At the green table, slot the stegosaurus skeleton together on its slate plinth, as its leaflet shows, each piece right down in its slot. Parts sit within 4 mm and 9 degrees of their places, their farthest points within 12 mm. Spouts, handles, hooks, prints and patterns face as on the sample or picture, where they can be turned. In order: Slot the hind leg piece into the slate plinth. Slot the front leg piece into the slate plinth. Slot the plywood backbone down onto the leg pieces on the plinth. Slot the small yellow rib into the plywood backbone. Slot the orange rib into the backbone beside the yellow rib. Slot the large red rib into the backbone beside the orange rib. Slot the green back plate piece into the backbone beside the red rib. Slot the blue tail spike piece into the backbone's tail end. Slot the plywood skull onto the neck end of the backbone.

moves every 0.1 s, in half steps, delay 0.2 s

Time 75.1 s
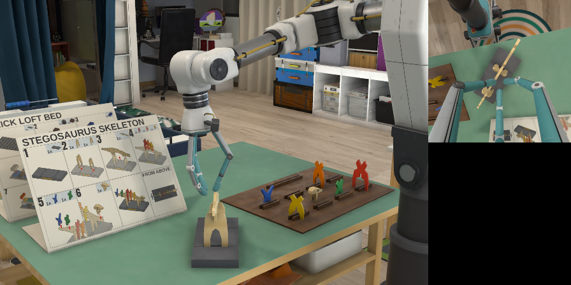C515 R499610554511599500401511503020t500484699i515508699m485508700e569518590

R497498518500500500500
R496494539500502500500
R498496558
R501498567t500500499
R502502570t500503497
R499514563500500503500t500503497
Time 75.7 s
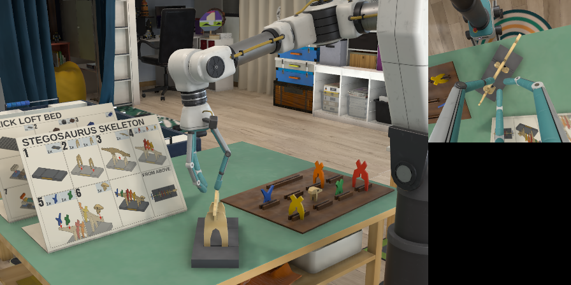C515 R499609559513599500401513503024t500479703i515508699m485508700e571517592

R498526555
R497538535e518508516
R497542518
R497532505
hold
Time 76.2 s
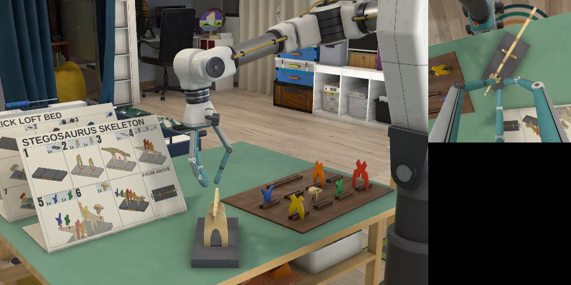C515 R500612572511599500401511504022t500483700i515508699m485508700e575518596

R497508500
hold
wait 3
R498510503
R501516506
R502522504
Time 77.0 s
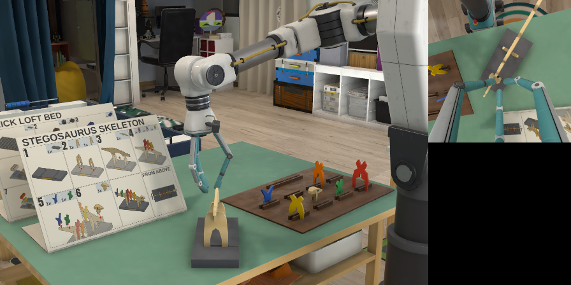C515 R500616572511599500401511504022t500483700i515508699m485508700e575519596

R499522502
R497522498
R495526497
R495530494
R496534492
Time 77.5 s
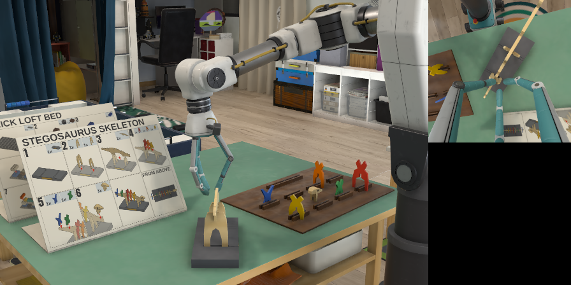C515 R500617573511599500401511504021t500483699i515508699m485508700e575521596

R497538490497500500500t500498502
R495542489
R495542489
Rt500497504
hold
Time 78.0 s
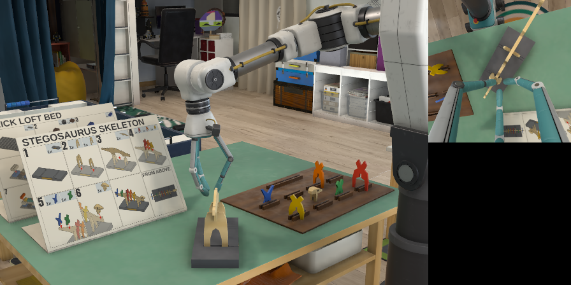C515 R500618572512599501401512504021t500484698i515508699m485508700e574521594

Rt500497504
Rt500496504
Rt500496504
hold
Rt500496505
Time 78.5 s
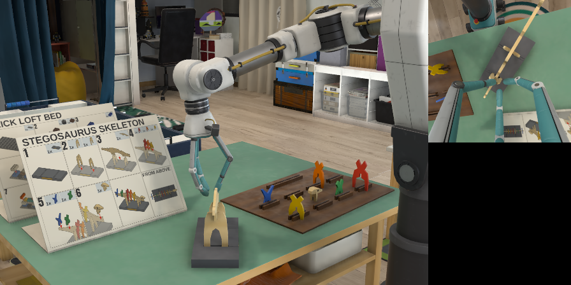C515 R500618572512599501401512503021t500484698i515508699m485508700e573522593

hold
hold
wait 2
R497512490498502503500
R497482490499500502500t500496503
R495470477e517468524
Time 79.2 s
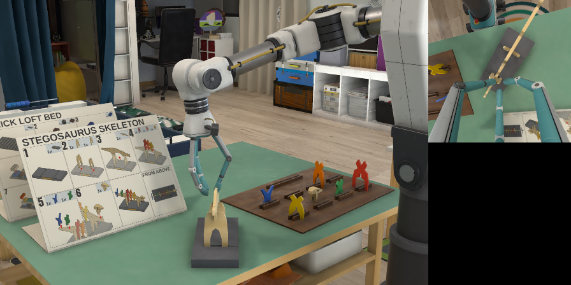C515 R500617572513599501401513503021t500483700i515508699m485508700e573521593

R495464459
R498474444t500501498
R498490437498500503500t500503497
R496502433
R495504435
